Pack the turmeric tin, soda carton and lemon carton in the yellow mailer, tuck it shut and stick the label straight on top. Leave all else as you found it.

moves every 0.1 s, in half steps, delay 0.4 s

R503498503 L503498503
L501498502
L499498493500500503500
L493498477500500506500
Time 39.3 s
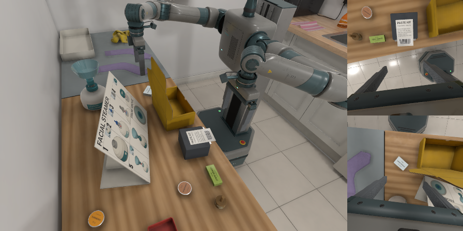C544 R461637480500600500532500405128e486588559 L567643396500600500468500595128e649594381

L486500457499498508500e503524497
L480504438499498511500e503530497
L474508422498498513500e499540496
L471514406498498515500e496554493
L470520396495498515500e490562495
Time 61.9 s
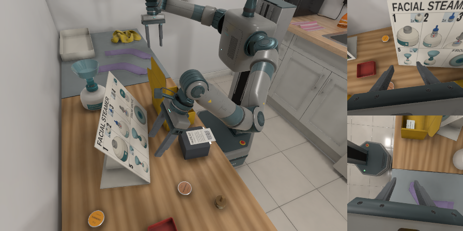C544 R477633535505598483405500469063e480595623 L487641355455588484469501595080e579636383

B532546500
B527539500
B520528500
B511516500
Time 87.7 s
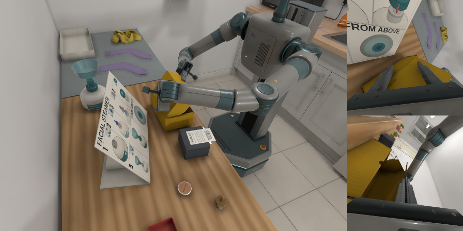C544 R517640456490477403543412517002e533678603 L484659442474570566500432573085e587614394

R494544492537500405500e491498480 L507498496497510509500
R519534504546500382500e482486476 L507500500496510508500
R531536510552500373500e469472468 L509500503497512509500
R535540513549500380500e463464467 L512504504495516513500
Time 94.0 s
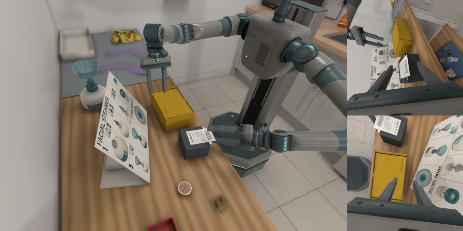C544 R486645438505598480407497464056e518607525 L547665392414533539540591509085e689626365

R501498502500500500460 L499496503500500500460
R501498502500500500460 L499496503500500500460
R502498503500500500462 L501496502500500500460
R502498503 L501498502500500500460
L501498502500500500460
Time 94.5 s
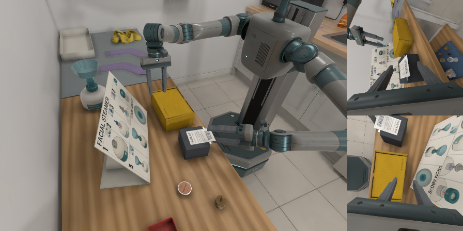C544 R486645438505598480407497464056e518607525 L547665392414533539540591509084e689626365

hold
L498492501
L498460501
L496424505
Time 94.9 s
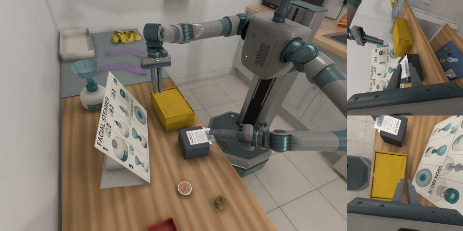C544 R487645438505598480407497464013e518606525 L547664392414533539539591509001e689626365

L491394516e496460493
L484396530
L469420555500496500500
L453448573500494500500
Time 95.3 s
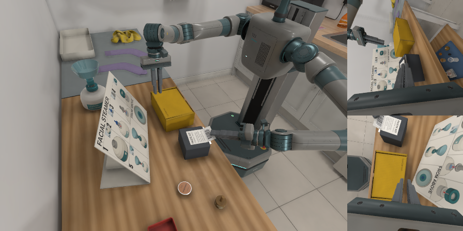C544 R486645438505598480407497464013e518607525 L547661392414533539540591509000e689624365

L444468588500492500500
L440478593500492500500
L443484594500492500500
L439488599500492500500e400550498
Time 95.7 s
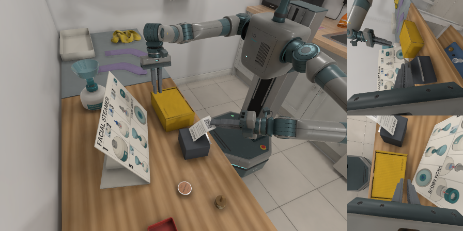C544 R487645438505598480407497464013e518606525 L544647397414534538540591510000e686620364

L430488610500490500500e378576505
L418488622501488502500
L411484630499486503500
L411484632499486503500
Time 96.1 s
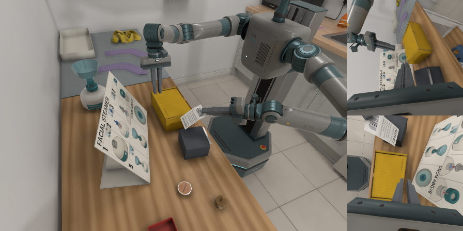C544 R486645438505598480407497464013e518606525 L535644411413534535540591511000e673622362

L410484635499486503500
L425486618501488502500
L451490581
hold
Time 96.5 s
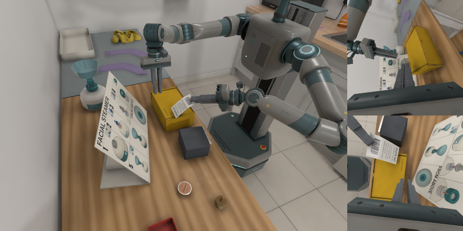C544 R486645438505598480407497464013e518607525 L522643430411534530539591513000e649637366

hold
hold
hold
hold
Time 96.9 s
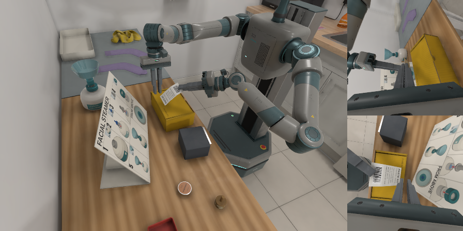C544 R486645438505598480407497464013e518607525 L511641446409534525538591515000e629644373

hold
L503530501
R506502506 L506560498498498501500
R528528510500496500500 L516582502
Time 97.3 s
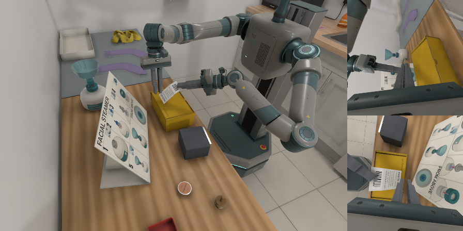C544 R487645438505598480407497464013e518607525 L510641447409533525538591516000e628645374

R553558517500494500500 L524582508
R568580526 L525574512
R569588531 L519566511
R553580525 L513544508
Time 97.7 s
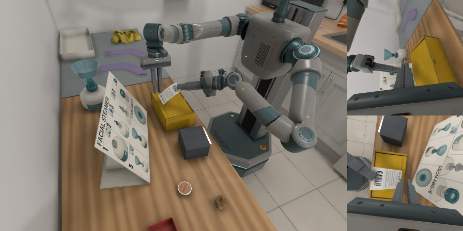C544 R487645438505598480407497464013e518608525 L511646447409534524538591515000e631649374

R533570516
R517546508 L504508502
L502502503
hold
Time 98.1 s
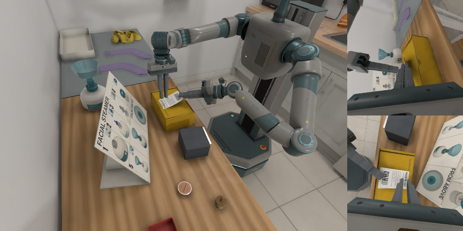C544 R496657441504598480408496462013e515621534 L514658448409533524537591515000e636657376

hold
R502514503
hold
L501498502500500500514
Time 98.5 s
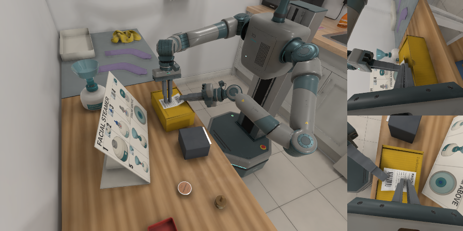C544 R499663443505598480408496462012e514624535 L515661448409533524537591515000e637658376

hold
L502500503
L502502503
L513498501
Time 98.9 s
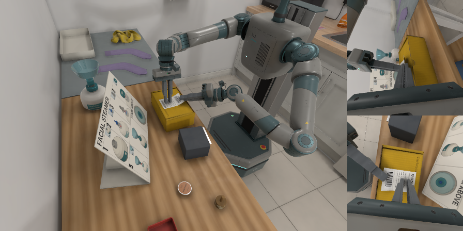C544 R499663443505598480408497462012e514624535 L515661448409533524537591515001e637658376

L533490495
R502502503 L553478479
R501482502 L566460455
R522472512 L572442428
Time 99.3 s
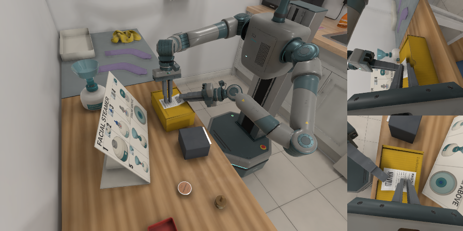C544 R499663443505598480408497462012e514624535 L514660448408533523537592515014e637658376

R562472528e488498529 L575426404
R583490538e484508544 L575414386
R572522536e488522539 L575408379
R544536523e495526525 L562422395
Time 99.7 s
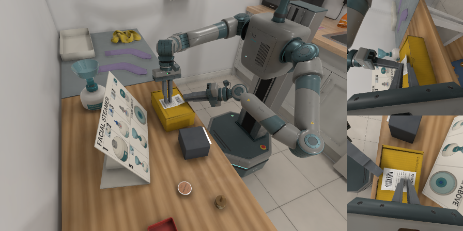C544 R499663443505598480408497462013e514623535 L522657444409533523537591516014e646651371

Re501524509 L541448432
hold
L506490491
R502508503 L500496500
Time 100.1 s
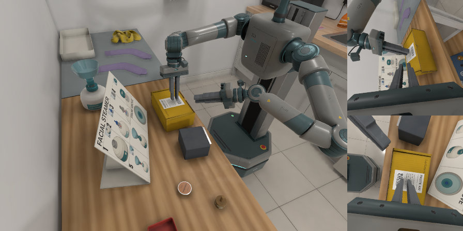C544 R510662447504598480408496462013e512625541 L534644426409533523537591515014e668632364

hold
R502494503
R502470503
R502432503e494444499
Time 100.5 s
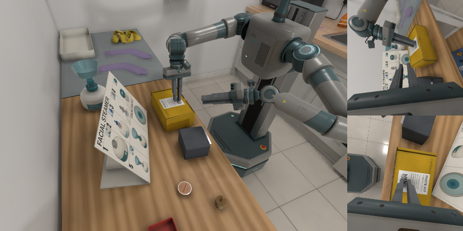C544 R511664447505598480408496462013e512626541 L537639420409533524537591515014e672628363

R501388502e492402496
R501358504e493368497 Le498506501
R502346503e502364492
R502366503e506382494 Le497496499
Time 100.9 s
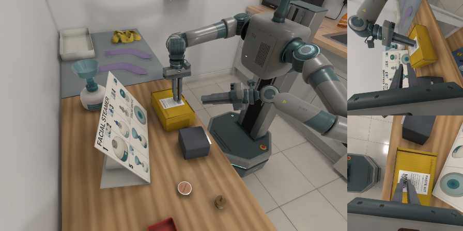C544 R511661447505598480408497462013e512624541 L537639420409533524537591516014e672628363

R502414503e507426493
Re505464497
R499484503
hold
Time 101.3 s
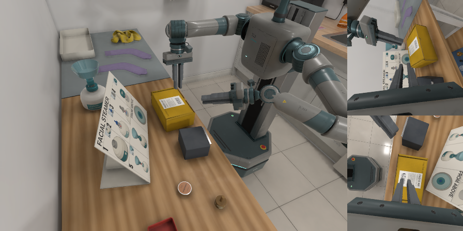C544 R511639448505598480408497462013e511603540 L537639420409533524537591515014e672628363

R501496502
R502498503500500500540 L502498503500500500540
R502498503498500501540 L502498503500500500540
R502498503498500501540 L502498503500500500540
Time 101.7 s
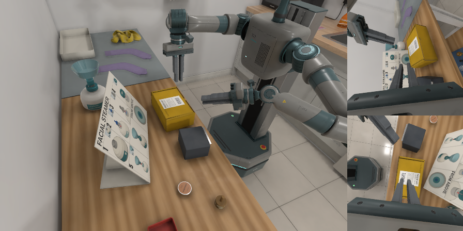C544 R511634448505598480408497462013e512599540 L537639420409533524537591516014e672628363

R501498502500500500534 L501498502500500500526
hold
hold
hold
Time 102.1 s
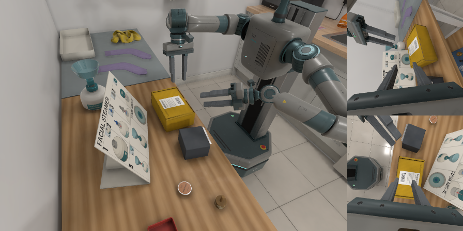C544 R511633448505598480408497462055e512599540 L537639420409533524537591516072e672628363

R501498504
L501498504
hold
hold
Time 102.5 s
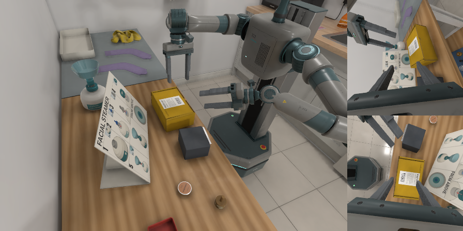C544 R511633447505598480408497462080e512598540 L537639419409533524537591516080e672627363

hold
hold
hold
hold
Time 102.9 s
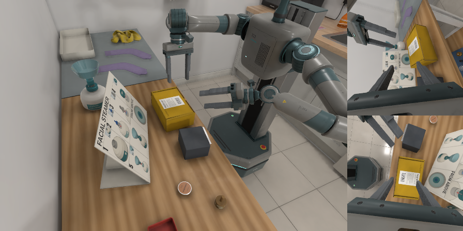C544 R511633448505598480408497462080e512598540 L537639420409533524537591516080e672628363

hold
hold
hold
hold
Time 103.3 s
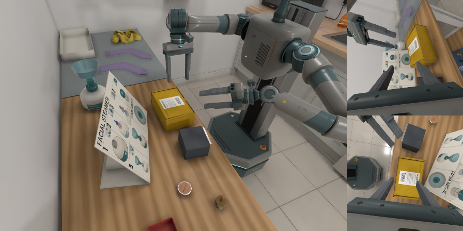C544 R511633448505598480408497462080e512598540 L537639420409533524537591516080e672628363

done
